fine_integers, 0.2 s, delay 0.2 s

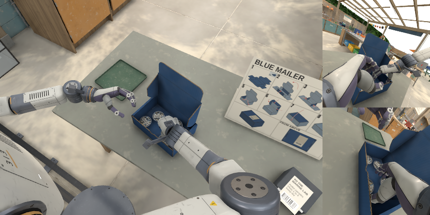R 499 -76 840, 1 1 -100, 53 85 1, 70, tips 15 4 124, 21 89 125, 4 89 125, -13 90 121, -27 92 108. L 441 65 961, -2 -94 -33, -95 12 -29, 44, tips 15 -18 124, 21 -76 125, 4 -76 125, -12 -77 121, -27 -79 109. Base. Camera 227 -311 1656, 38 35 -86, 67 -74 -1
49926,-7612,83980,8664,30169,230,7019,1472,415,12443,2110,8938,12520,401,8932,12532,-1286,8992,12136,-2719,9179,10829,44111,6534,96139,12271,-17311,12043,4353,1513,-1770,12437,2088,-7617,12527,389,-7630,12486,-1234,-7716,12129,-2733,-7915,10917,0,0,0

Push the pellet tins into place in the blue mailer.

49012,-8237,83624,4002,30929,81,7045,1491,439,12440,2103,8969,12508,400,8926,12536,-1284,9011,12136,-2723,9195,10826,44635,6513,99479,10480,-18960,11868,4326,1517,-1753,12438,2086,-7569,12526,386,-7558,12489,-1236,-7701,12126,-2732,-7840,10921,0,5,1
